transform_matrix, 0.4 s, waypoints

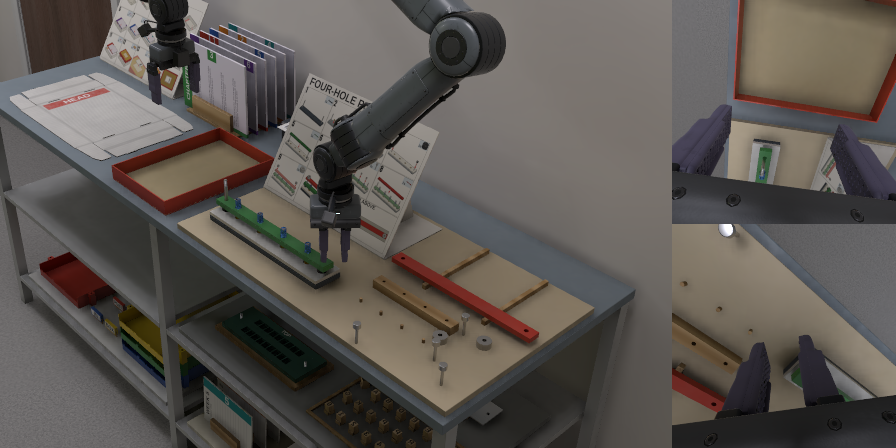R -12 -325 149, 0 0 -100, -78 63 0, 29. L 40 291 266, 0 0 -100, 100 0 0, 94. Base. Camera -1023 -1422 1145, 58 62 -53, 74 -67 2
right matrix: -0.630 -0.777 -0.003 -0.012 -0.777 0.630 -0.002 -0.325 0.004 0.001 -1.000 0.149; gripper: 0.029
left matrix: 0.001 1.000 0.002 0.040 1.000 -0.001 -0.003 0.291 -0.003 0.002 -1.000 0.266; gripper: 0.094
base: 0.000 0.000 0.000

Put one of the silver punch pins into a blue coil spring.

right matrix: -0.454 -0.891 -0.002 -0.051 -0.891 0.454 0.000 -0.435 0.001 0.002 -1.000 0.104
left matrix: 0.001 1.000 0.002 0.040 1.000 -0.001 -0.001 0.291 -0.001 0.002 -1.000 0.266
